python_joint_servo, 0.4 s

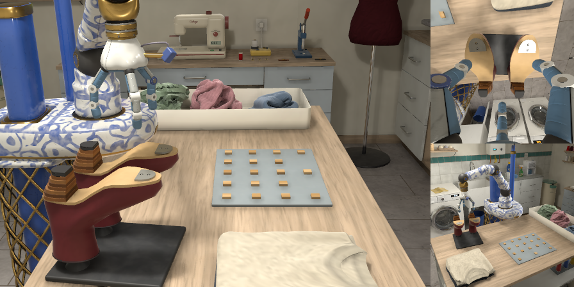R joints 57 35 -19 66 11 81 51, 259 -503 339, 1 1 -100, -59 -81 -1, 116, tips 0 -66 147, 57 33 147, -57 33 147. Torso joints 591. Base. Camera 463 -1462 637, -3 93 -36, 100 3 -2
arm.servo_j([1.000, 0.606, -0.340, 1.160, 0.201, 1.410, 0.887])
arm.gripper.move(0.116)
arm.move_thumb(0.000, -0.066, 0.147)
arm.move_index(0.057, 0.033, 0.147)
arm.move_middle(-0.057, 0.033, 0.147)
torso.move(0.591)
base.move(0.000, 0.000, 0.000)

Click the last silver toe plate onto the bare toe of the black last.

arm.servo_j([1.000, 0.608, -0.341, 1.152, 0.199, 1.424, 0.888])
arm.gripper.move(0.142)
arm.move_thumb(0.000, -0.082, 0.146)
arm.move_index(0.071, 0.041, 0.146)
arm.move_middle(-0.071, 0.041, 0.146)
